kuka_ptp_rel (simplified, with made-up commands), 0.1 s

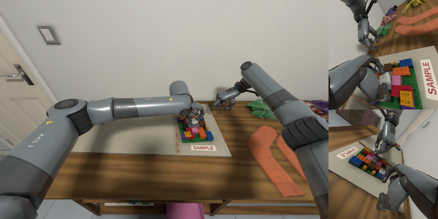R joints 71 48 -41 45 104 -95 -76, 679 -297 100, 0 1 -100, 4 100 1, 16, tips 17 23 108, 26 69 109, 6 44 75, -13 40 66. L joints 82 34 -74 95 69 -55 31, 587 -126 92, 0 0 -100, -62 79 0, 14, tips 17 -24 108, 26 -66 109, 6 -45 65, -13 -42 58. Torso joints 538. Base. Head 3 38. Camera 137 4 506, 79 4 -61, 5 -100 0

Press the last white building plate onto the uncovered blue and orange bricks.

R: GRIP(16.2)
L: PTP_REL {A1 0.54, A2 -2.02, A3 0.66, A4 -2.11, A5 3.67, A6 -0.01, A7 -5.77}
L: GRIP(0.0)
